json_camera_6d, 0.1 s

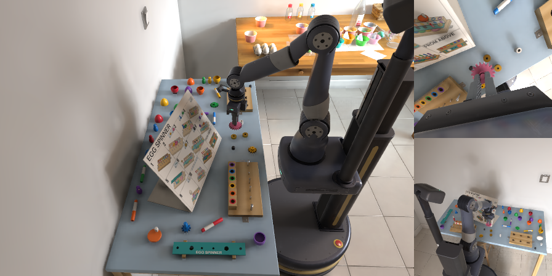R 127 -78 1253, 5 71 71, 38 -67 64, 11. Base. Camera 957, -5 -71 -70
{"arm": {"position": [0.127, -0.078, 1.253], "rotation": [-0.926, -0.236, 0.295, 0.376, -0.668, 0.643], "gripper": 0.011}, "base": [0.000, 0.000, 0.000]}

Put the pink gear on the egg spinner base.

{"arm": {"position": [0.139, -0.036, 1.209], "rotation": [-0.941, -0.201, 0.273, 0.336, -0.670, 0.662], "gripper": 0.000}, "base": [0.000, 0.000, 0.000]}
